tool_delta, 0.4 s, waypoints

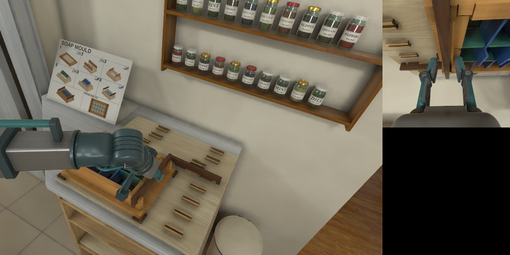R -47 538 457, 21 87 45, -90 0 43, 34. Camera 639, 8 60 80, 99 -13 0

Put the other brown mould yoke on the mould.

R478493483506501511500
